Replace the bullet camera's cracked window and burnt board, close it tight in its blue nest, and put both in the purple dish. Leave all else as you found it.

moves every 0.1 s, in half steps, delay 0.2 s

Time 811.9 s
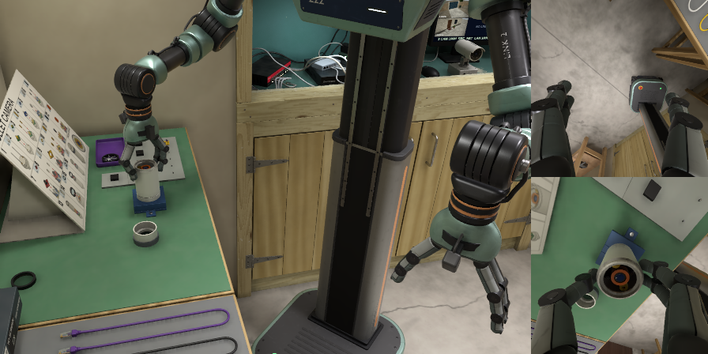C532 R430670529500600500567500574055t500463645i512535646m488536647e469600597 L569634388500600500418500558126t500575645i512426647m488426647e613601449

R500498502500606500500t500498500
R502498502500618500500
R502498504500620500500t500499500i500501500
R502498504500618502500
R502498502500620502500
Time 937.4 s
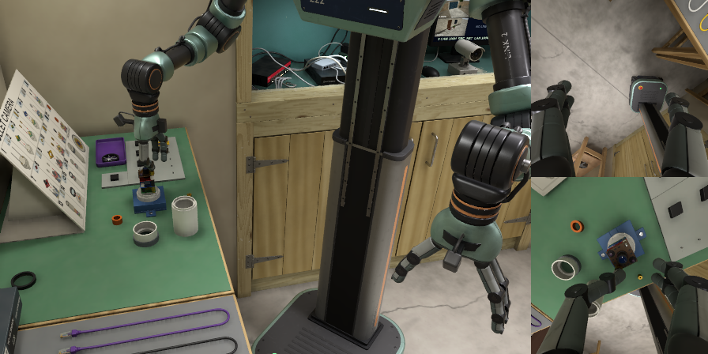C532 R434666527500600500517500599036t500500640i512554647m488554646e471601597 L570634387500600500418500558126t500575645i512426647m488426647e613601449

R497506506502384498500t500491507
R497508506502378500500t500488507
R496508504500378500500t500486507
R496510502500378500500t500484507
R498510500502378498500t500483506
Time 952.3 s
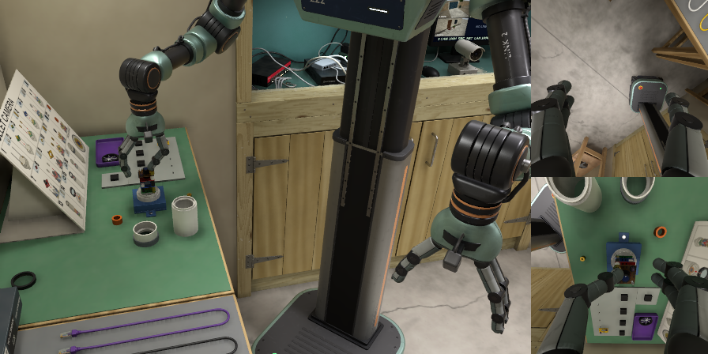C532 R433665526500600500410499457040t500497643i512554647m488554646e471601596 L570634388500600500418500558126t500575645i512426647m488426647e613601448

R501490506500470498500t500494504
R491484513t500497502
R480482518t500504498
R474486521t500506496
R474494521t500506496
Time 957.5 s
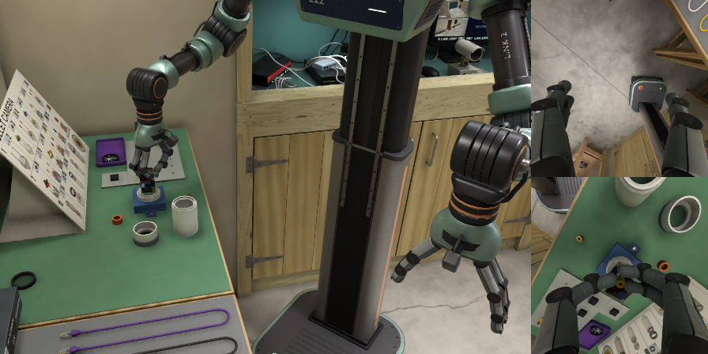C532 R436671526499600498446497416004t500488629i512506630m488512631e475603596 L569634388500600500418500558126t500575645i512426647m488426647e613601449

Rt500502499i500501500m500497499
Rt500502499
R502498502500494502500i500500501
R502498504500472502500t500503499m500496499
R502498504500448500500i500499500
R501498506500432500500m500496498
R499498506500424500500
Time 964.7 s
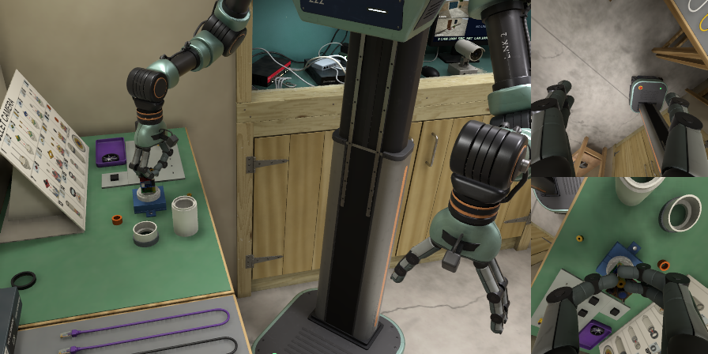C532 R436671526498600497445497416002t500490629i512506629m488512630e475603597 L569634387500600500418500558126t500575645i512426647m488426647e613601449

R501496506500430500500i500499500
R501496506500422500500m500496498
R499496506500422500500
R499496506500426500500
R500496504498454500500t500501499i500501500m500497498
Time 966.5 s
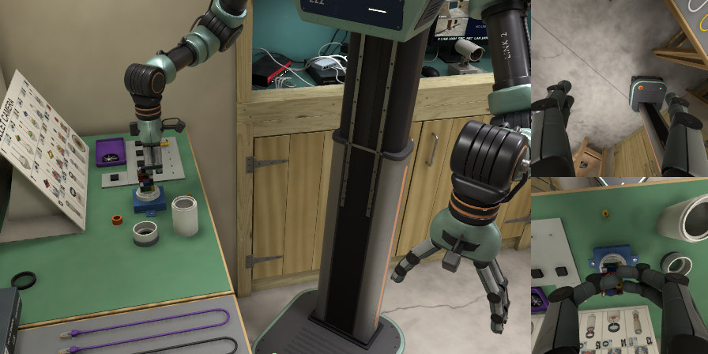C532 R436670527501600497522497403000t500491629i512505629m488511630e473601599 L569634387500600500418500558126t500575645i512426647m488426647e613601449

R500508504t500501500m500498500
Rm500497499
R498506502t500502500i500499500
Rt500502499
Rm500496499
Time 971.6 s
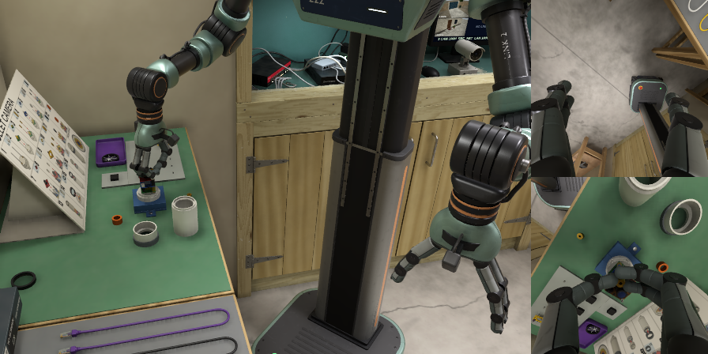C532 R436671526498600497459497409001t500489629i512502628m488512631e475602597 L569634387500600500418500558126t500575645i512426647m488426647e613601448

R499496506500410500500
R502496504500448500500t500503498i500501501m500492496
Rt500502499i500502501
hold
hold
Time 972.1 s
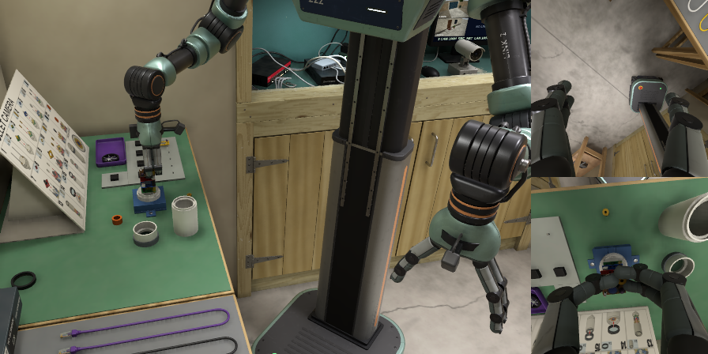C532 R435671527501600497525497403000t500490629i512502628m488512632e473601598 L569634388500600500418500558126t500575645i512426647m488426647e613601449

Ri500501501
hold
hold
R504496500
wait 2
R502496500t500504499i500499500m500492495
R502492500
R502490500t500504498i500499499
R502488500t500503499m500493495
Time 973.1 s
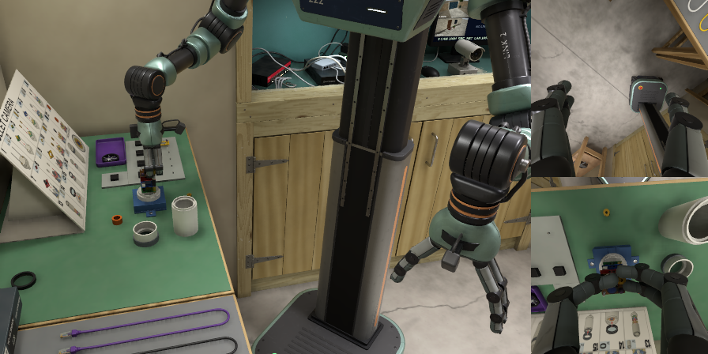C532 R435671527501600497525497403000t500490630i512504629m488511632e473601598 L569634388500600500418500558126t500575645i512426647m488426647e613601449

Rt500503498m500492495
R502494502m500492494
hold
hold
hold
hold
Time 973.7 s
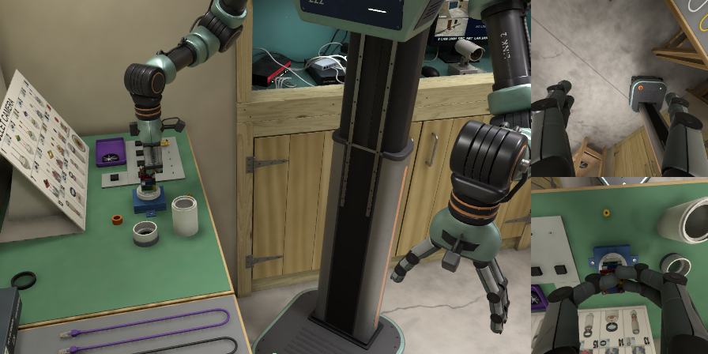C532 R435669527501600497525497403000t500490630i512503628m488511632e473601599 L569634388500600500418500558126t500575645i512426647m488426647e613601449

hold
R502500502
R502504502
R502506502t500502499i500501501
R502504500t500501499i500502501m500494496
R502502502t500501500m500495497
hold
R502500502
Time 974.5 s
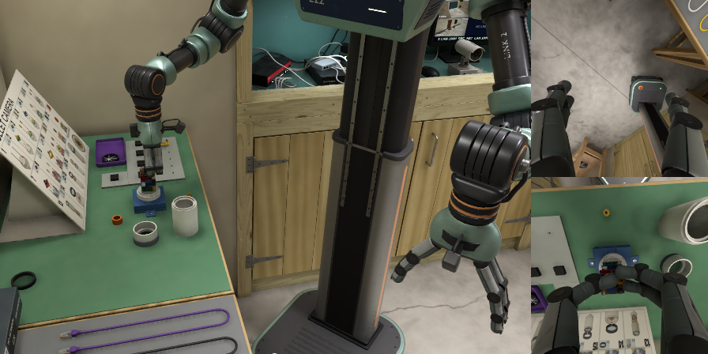C532 R436670527500600497525497403001t500489630i512504629m488511632e473601598 L569634387500600500418500558126t500575645i512426647m488426647e613601449

hold
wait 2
R502498502500498500500t500501499m500497498
Rt500500499m500499500
Rt500498500i500502500m500502500
R502496502t500497500i500503500m500503500
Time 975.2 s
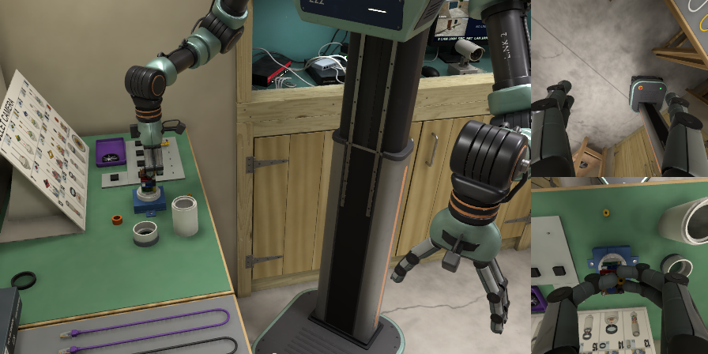C532 R436671527500600497525497403001t500489630i512505629m488511632e474601598 L569634387500600500418500558126t500575645i512426647m488426647e613601449

R500480502500502500500t500496500i500505500m500505500
R498464502500508500500t500495500i500508500m500505499
R489462505500530500500t500497500i500507501m500503499
R479470506502556500500i500506501m500501499
R471480507502572500500
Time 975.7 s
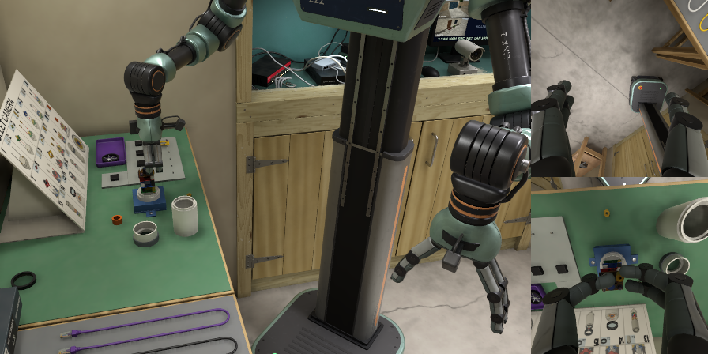C532 R435666527500600497521497402012t500484630i512511629m488516631e470599600 L569634387500600500418500558126t500575645i512426647m488426647e613601449

R469488507502576500500m500499500
R475492507502568498500
R481494508502550498500
R489494505502528500500
hold
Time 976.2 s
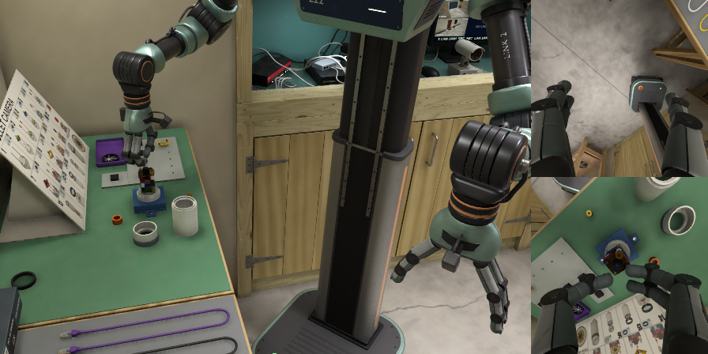C532 R428662529500600499463499407015t500483630i512515630m488516631e464595600 L569634387500600500418500558126t500575645i512426647m488426647e613601448

hold
hold
Rt500510507i500497505m500498505
Rt500513507i500512507m500513507
Rt500515505i500518507m500518507
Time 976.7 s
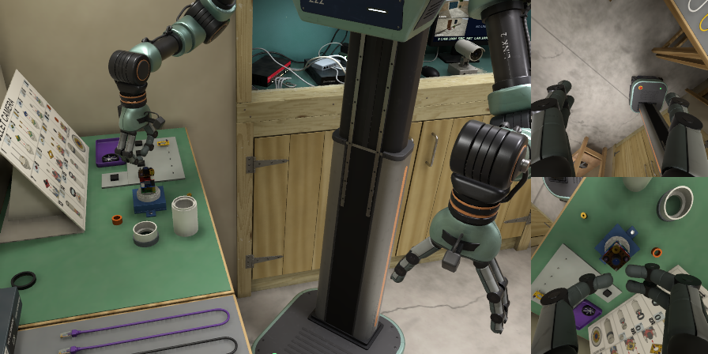C532 R427662529500600500456500410013t500485631i512515631m488515632e464595599 L569634388500600500418500558126t500575645i512426647m488426647e613601449

Rt500513500i500520506m500520506
Rt500508500i500515505m500515505
Ri500511504m500511504
Rt500502500i500509504m500510504
Rt500501500i500509503m500509503
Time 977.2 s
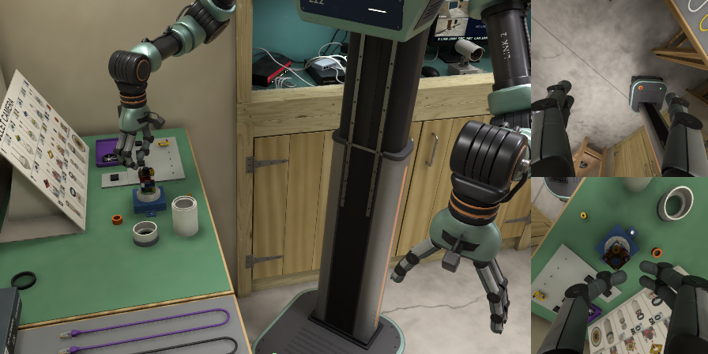C532 R427662529500600500456500410019t500502636i512537641m488538642e464595599 L569634388500600500418500558126t500575645i512426647m488426647e613601449

Rt500498503i500509503m500509503
Rt500496505i500509502m500509502
Rt500496505i500508502m500508502
Rm500505501
Rt500499501i500503501
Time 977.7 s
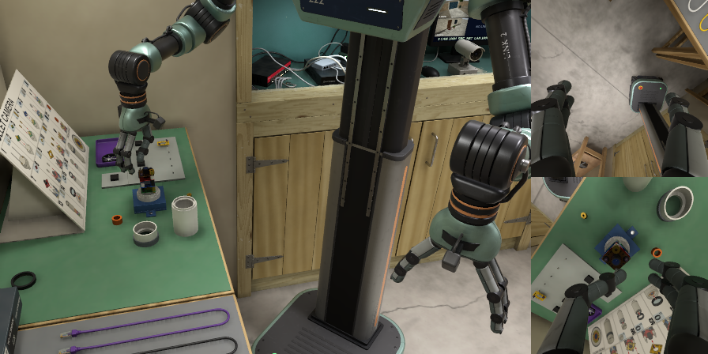C532 R427662529500600500456500410035t500499641i512551646m488552646e464595599 L569634388500600500418500558126t500575645i512426647m488426647e613601449

hold
Ri500501500
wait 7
R514502499498526500500
R526506497498552500500
R533508491500564500500
R527508489500564500500
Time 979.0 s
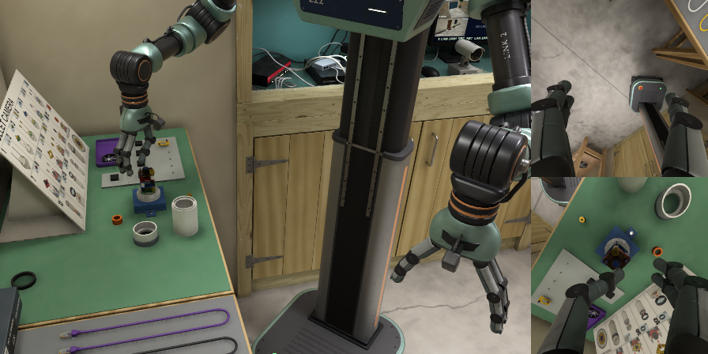C532 R430663529500600499441499420039t500498642i512554646m488554647e466596600 L569634388500600500418500558126t500575645i512426647m488426647e613601449

R519506490500566500500
R509506495500562500500
R502510498500538500500
R502516500500516500500
hold
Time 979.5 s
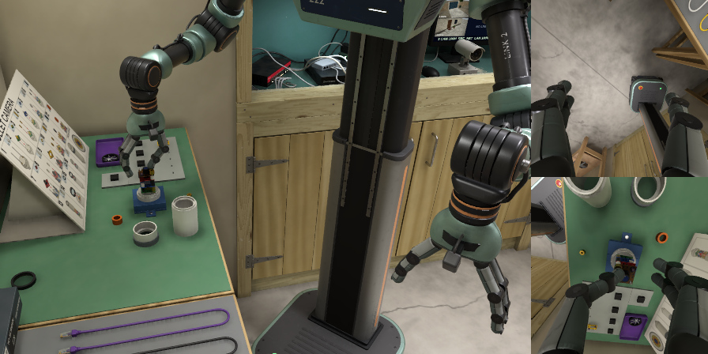C532 R434665526500600500409500459039t500498642i512554646m488554647e471601597 L569634387500600500418500558126t500575645i512426647m488426647e613601449

R500508502500492500500t500498501
R498508500500450500500t500496502
R498506500500406500500t500494503
R500506500500380500500t500492505
R502506500500376500500t500490506
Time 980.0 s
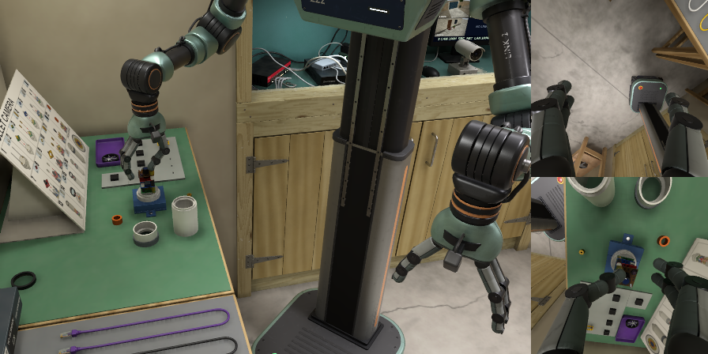C532 R434666526499600500426500433038t500499640i512554646m488554647e471602596 L570634388500600500418500558126t500575645i512426647m488426647e613601448

R504506502500374500500t500490507
R506508505500374498500t500490506
R505510507502376498500t500490506
R505512507502374500500
R505512509500376500500t500491504
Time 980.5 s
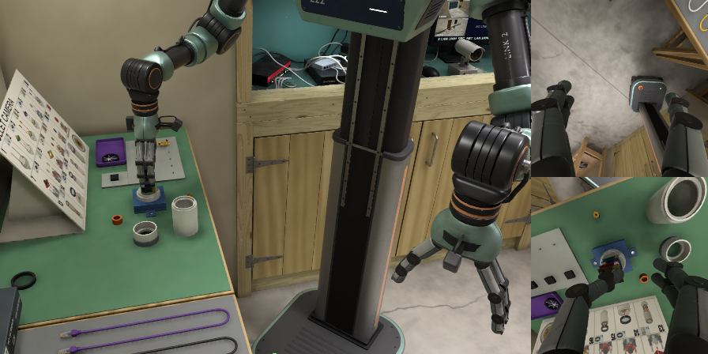C532 R434665525500600500525500403040t500497643i512554646m488554647e471602596 L570634387500600500418500558126t500575645i512426647m488426647e613601449

R505512509500374500500t500492503
R503512510502376498500t500493502
R501512510502374500500t500493502
R501510510502374500500t500493502
R501508510500372500500
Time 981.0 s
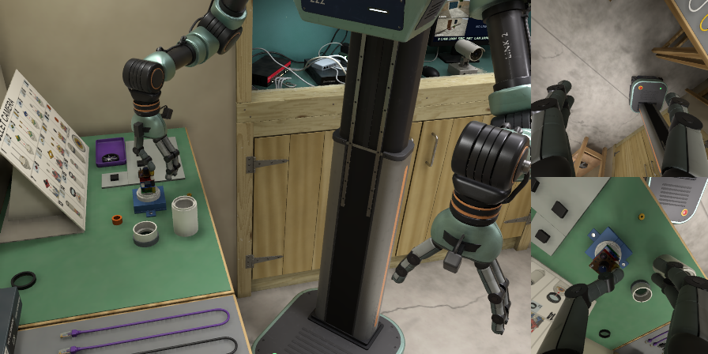C532 R435666526500600500597500476039t500498641i512554646m488554647e472602596 L570634387500600500418500558126t500575645i512426647m488426647e613601448

R499508510502374500500t500492504
R497506510502384500500t500492505
R497496508502424500500t500494505
R499486506500470498500t500497505
R505480494500512500500t500499504
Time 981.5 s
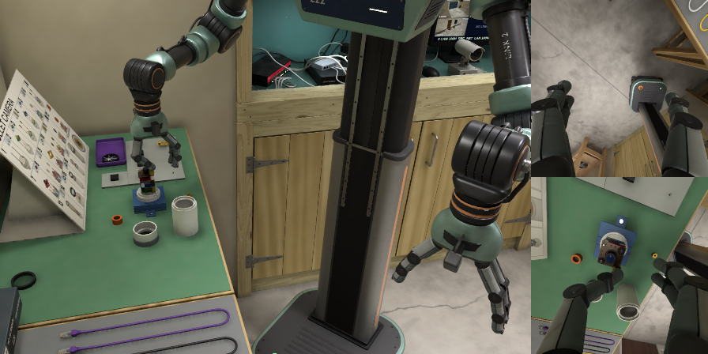C532 R435665527500600500574500567041t500495643i512554646m488554647e471601598 L570634387500600500418500558126t500575645i512426647m488426647e613601448

R512480481500538500500t500504499
R515486469500556500500t500504497
R512494465500562500500t500504496
R509498477500542500500
R503498492500516500500
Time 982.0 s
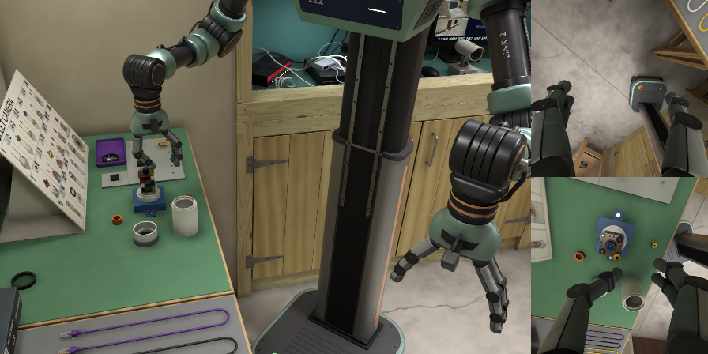C532 R437662522500600500590500544040t500497644i512554646m488554647e473603595 L569633388500600500418500558126t500575645i512426647m488426647e613601448

hold
hold
hold
hold
hold
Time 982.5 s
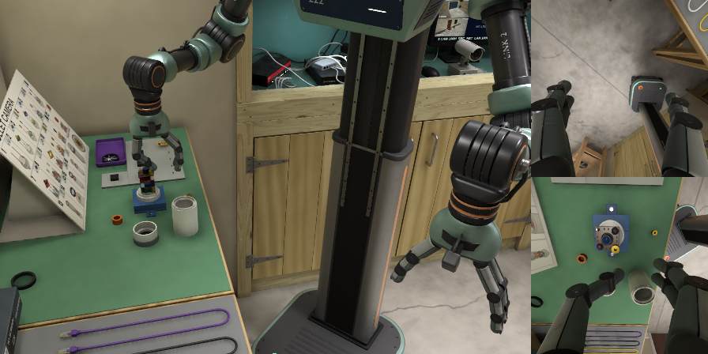C532 R437662520500600500595500532039t500498642i512554646m488554647e475605591 L569633388500600500418500558126t500575645i512426647m488426647e613601449

R494504501500510496500t500476500i500491500m500492500
R488510503501518494500t500472494i500488498m500488498
R488508503500514496500t500472487i500488495m500488496
R496502504500506498500t500486488i500487488m500488489
Rt500496492i500487486m500487485
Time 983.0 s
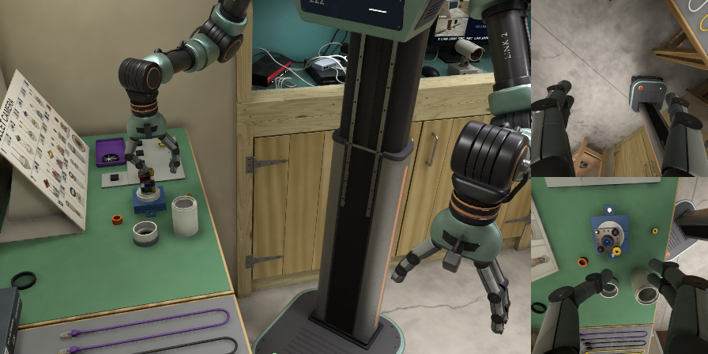C532 R436664520503600500597497524052t500474637i512543645m488543645e473605590 L569634387500600500418500558126t500575645i512426647m488426647e613601449

Rt500501497i500488489m500489488
Ri500489495m500490494
Ri500490498m500490498
Rt500502501i500488500m500488500
Rt500505501i500495500m500489500
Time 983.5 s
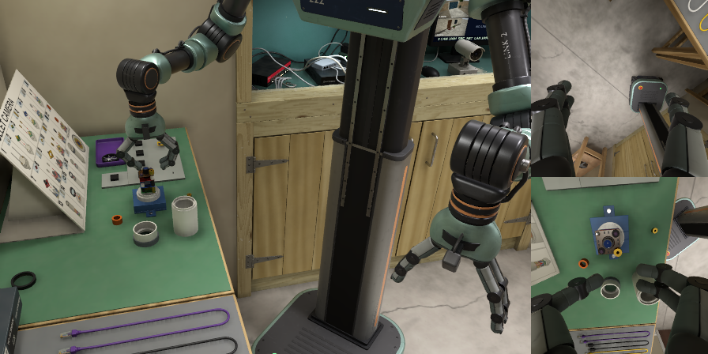C532 R436663520503600500597497524037t500471629i512525631m488526631e472605590 L569634388500600500418500558126t500575645i512426647m488426647e613601449

Rt500508500i500495500m500495500
Rt500504500i500499500m500500499
Rt500505498i500494498m500496498
Rt500501500i500497500m500498500
Rt500504500
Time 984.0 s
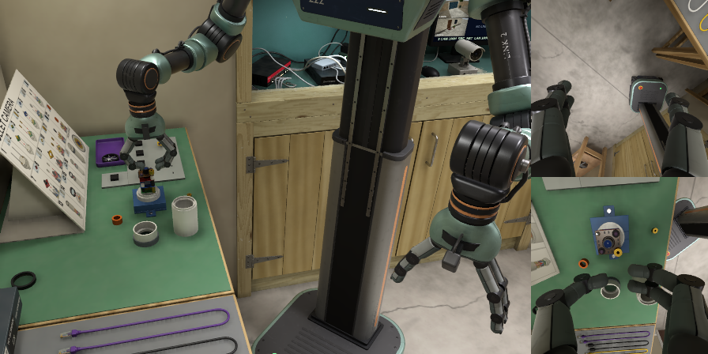C532 R436663520503600500597497524023t500478629i512518631m488518630e472605590 L569634387500600500418500558126t500575645i512426647m488426647e613601449

Rt500504501
Rt500506497i500496498m500496498
Rt500511493i500490495m500490495
Rt500502499i500498499m500498499
Rt500498503i500504502m500503502
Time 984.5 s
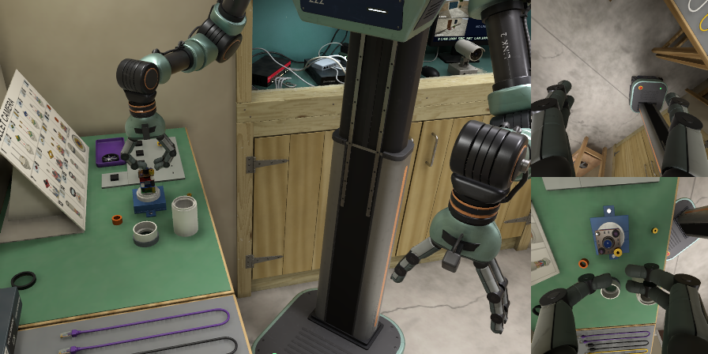C532 R436664520503600500597497524010t500485627i512512629m488512629e472605590 L569634387500600500418500558126t500575645i512426647m488426647e613601449

Ri500506503m500506503
hold
hold
hold
hold
hold
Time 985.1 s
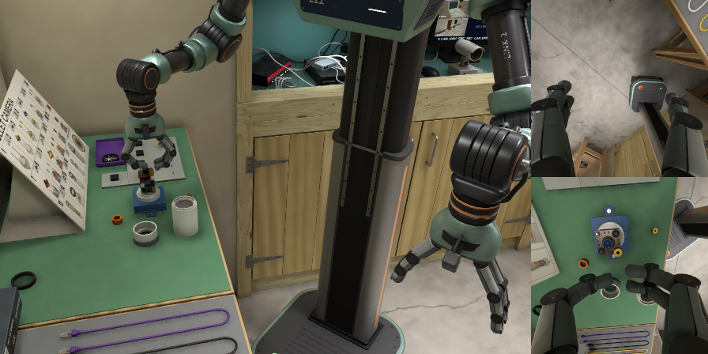C532 R436664520503600500597497524015t500483630i512515630m488515630e472605590 L569634387500600500418500558126t500575645i512426647m488426647e613601449

R502500502
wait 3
R497508514
R493516523
R493522527
R496524520
R499526512
R501522506
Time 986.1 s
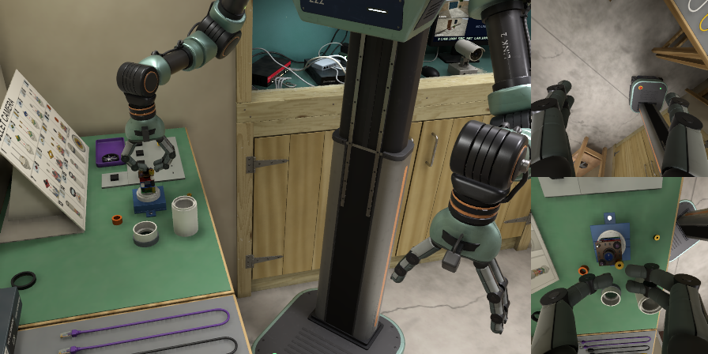C532 R434668525503600500597497524015t500483630i512515630m488515630e472603593 L569634388500600500418500558126t500575645i512426647m488426647e613601449

R502512500
R502504500
hold
hold
hold
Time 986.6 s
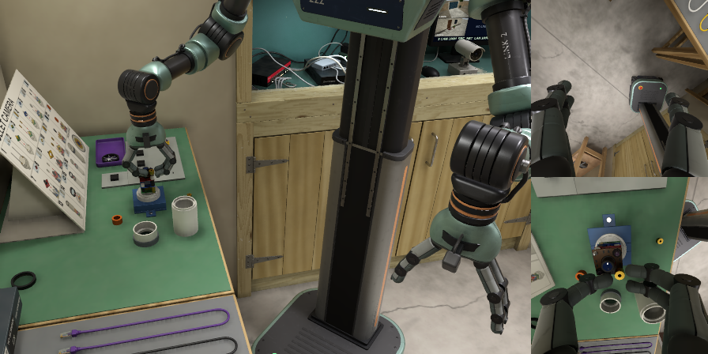C532 R434672525503600500597497524015t500483630i512515630m488515630e473604593 L569634387500600500418500558126t500575645i512426647m488426647e613601448

hold
Rt500506500i500495500m500495500
hold
Ri500495500
Rt500504500i500498500m500495500
Rt500499500i500501500m500495501
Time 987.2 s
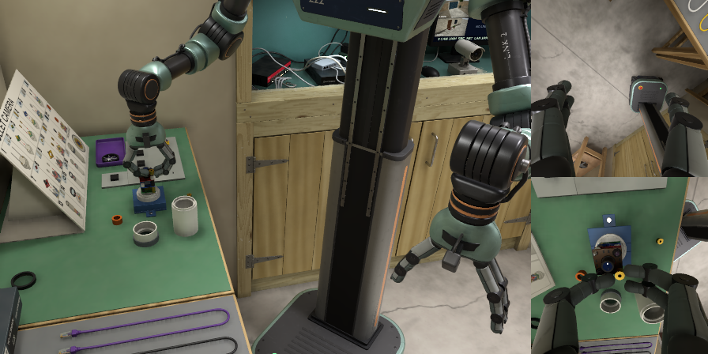C532 R434671525503600500597497524007t500488630i512512631m488512630e473604593 L569634387500600500418500558126t500575645i512426647m488426647e613601449

Rm500495500
Rt500500499i500499499m500500499
Rt500503498i500497498m500500498
Rt500505497i500495498m500499498
hold
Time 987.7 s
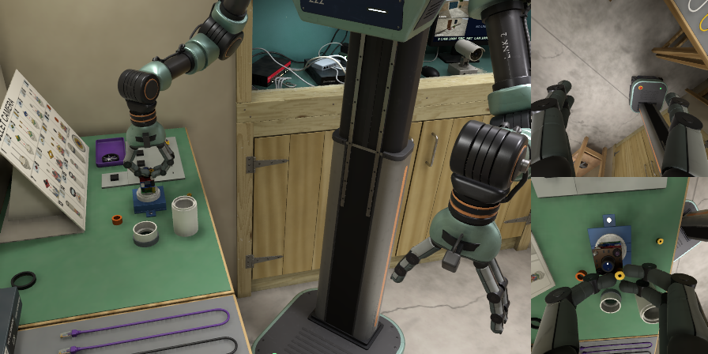C532 R434671525503600500597497524004t500489629i512512630m488507629e473604593 L569634387500600500418500558126t500575645i512426647m488426647e613601449

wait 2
R502498502500490500500i500495498
R502498502500474500500
R502498502500460500500t500504498m500499500
R504498502500454500500
R504498502500454502500
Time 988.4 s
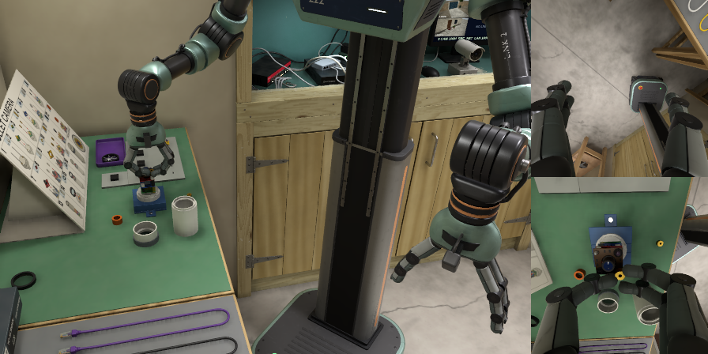C532 R434671525503600501594497535002t500489629i512512631m488506629e474604592 L569634388500600500418500558126t500575645i512426647m488426647e613601449

R504496502500458502500
R504494500500462500500
R504492500500468500500
R502490502500474500500
R502490504500480500500
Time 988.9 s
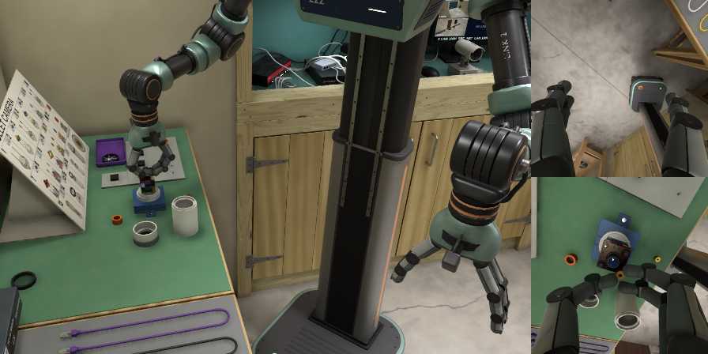C532 R435671525502600502574497567002t500489629i512512631m488505629e474605592 L569634388500600500418500558126t500575645i512426647m488426647e613601449

R502492502500486500500
hold
Rt500504498i500493497
R502496500
hold
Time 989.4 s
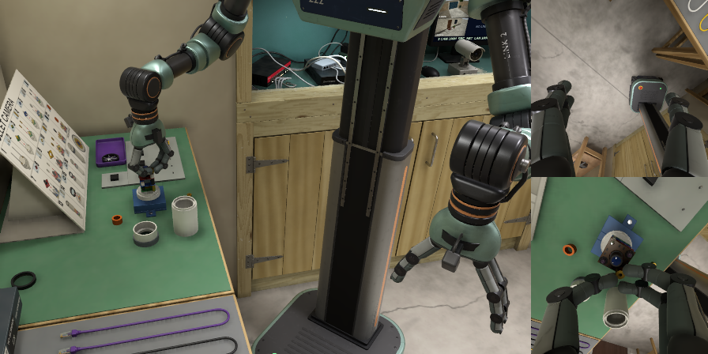C532 R435670526502600502564497576002t500489629i512512631m488505629e474604593 L569634388500600500418500558126t500575645i512426647m488426647e613601449

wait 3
R502498502
R502500502
R502502502
R502504502
hold
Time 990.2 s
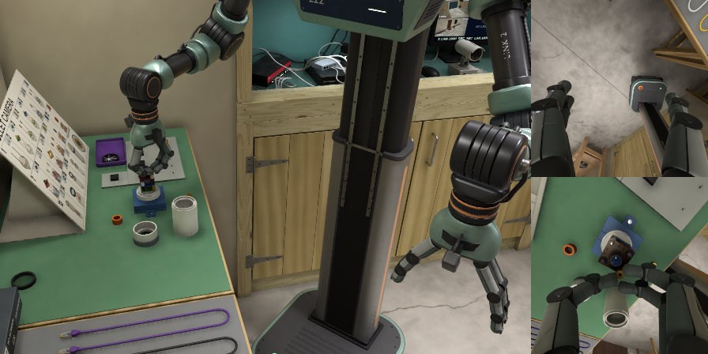C532 R435670526502600502565497576002t500489630i512512632m488505629e474604593 L569634388500600500418500558126t500575645i512426647m488426647e613601449

R500502502
R500502500
R502502500
hold
hold
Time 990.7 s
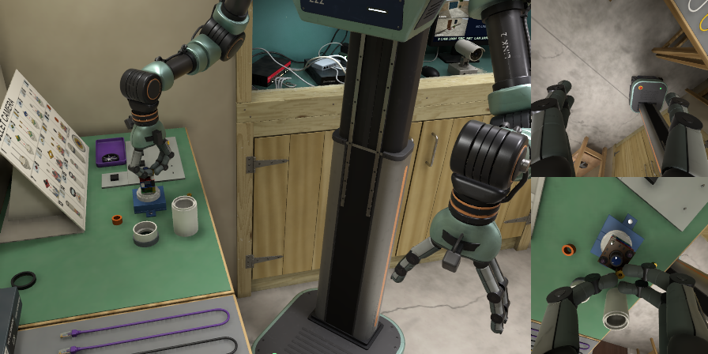C532 R435671525502600502565497576002t500489630i512512632m488505629e474605592 L569634388500600500418500558126t500575645i512426647m488426647e613601449

R500498502
hold
hold
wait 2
Ri500493495m500499500
R502500502500504500500
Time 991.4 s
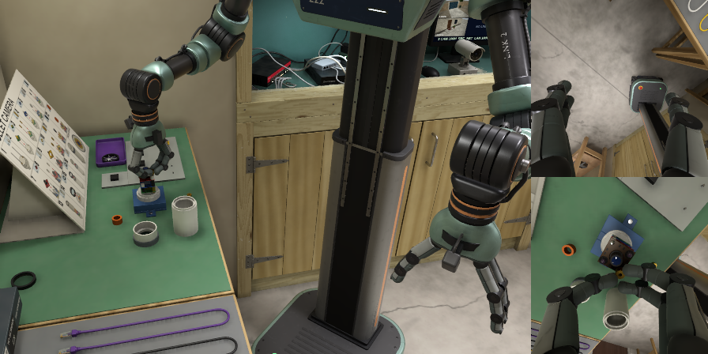C532 R435671525502600502565497576002t500489630i512512632m488505629e474605592 L569634388500600500418500558126t500575645i512426647m488426647e613601449

R500500502500524500500
R500500500500544500500
R498498500500556500500
R498498500500560500500
R498498502500560500500
R500498502500554500500
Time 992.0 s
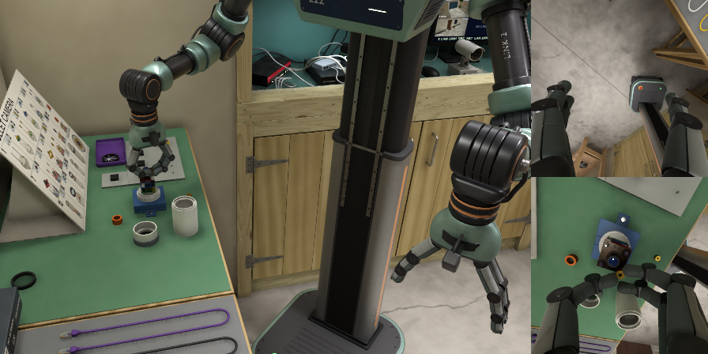C532 R435671525503600502585497552001t500489629i512512631m488504629e474604592 L569634387500600500418500558126t500575645i512426647m488426647e613601449

R500498502500534500500
hold
hold
Rt500504499i500493496
Rt500502499i500496498
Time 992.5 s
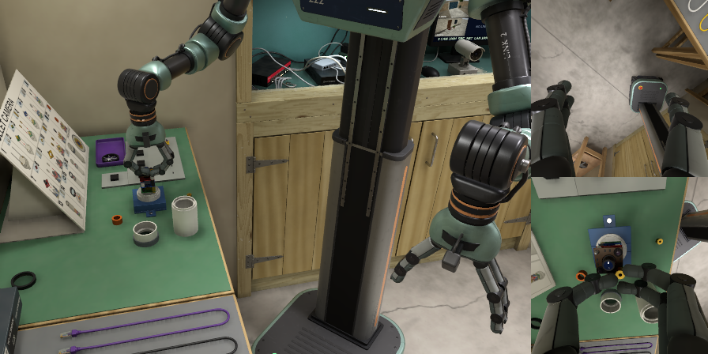C532 R434671525503600501597497524001t500489630i512512631m488504629e473604592 L569634387500600500418500558126t500575645i512426647m488426647e613601449

R502498502500498500500t500499500i500501500
Rt500498500i500502500m500502500
R502496502500500500500t500497500i500503500m500503500
R502478500500498500500t500496500i500504500m500505500
R506460499500490500500t500495500m500509501
R515456492498468502500t500497500i500501500
R524466486498446504500m500506502
